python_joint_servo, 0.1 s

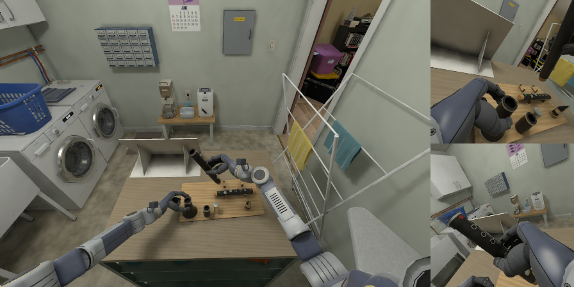R joints 31 27 -48 72 79 -38 3, 594 -18 263, 6 89 -46, 99 -1 10, 22, tips 15 27 124, 21 64 126, 4 64 126, -12 63 122, -27 59 109. L joints 48 41 -106 49 -9 28 120, 536 87 92, 0 -87 -50, -100 -1 0, 32, tips 15 -20 124, 24 -66 126, 6 -69 125, -10 -40 65, -21 -39 60. Torso joints 807. Base. Head -5 42. Camera 118 -7 835, 74 -6 -67, -9 -100 0
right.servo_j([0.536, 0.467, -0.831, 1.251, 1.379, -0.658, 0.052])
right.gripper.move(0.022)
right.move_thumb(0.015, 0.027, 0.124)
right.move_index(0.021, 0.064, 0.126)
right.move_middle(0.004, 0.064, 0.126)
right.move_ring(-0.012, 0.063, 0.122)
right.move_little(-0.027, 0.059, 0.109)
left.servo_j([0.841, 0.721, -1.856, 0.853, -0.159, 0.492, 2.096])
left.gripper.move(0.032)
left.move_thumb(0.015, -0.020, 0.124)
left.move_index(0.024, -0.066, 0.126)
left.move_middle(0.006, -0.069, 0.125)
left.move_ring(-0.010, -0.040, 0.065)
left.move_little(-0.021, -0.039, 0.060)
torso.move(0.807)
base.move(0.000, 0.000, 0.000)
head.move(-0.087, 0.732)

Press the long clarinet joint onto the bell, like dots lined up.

right.servo_j([0.526, 0.462, -0.821, 1.242, 1.428, -0.667, 0.012])
right.gripper.move(0.007)
right.move_thumb(0.018, 0.077, 0.097)
right.move_index(0.019, 0.032, 0.110)
right.move_middle(0.005, 0.049, 0.119)
right.move_ring(-0.011, 0.056, 0.120)
right.move_little(-0.027, 0.056, 0.108)
left.servo_j([0.847, 0.718, -1.856, 0.859, -0.158, 0.483, 2.095])
left.gripper.move(0.016)
left.move_thumb(0.018, -0.055, 0.113)
left.move_index(0.021, -0.050, 0.121)
left.move_middle(0.005, -0.053, 0.119)
left.move_ring(-0.010, -0.040, 0.063)
left.move_little(-0.021, -0.039, 0.057)
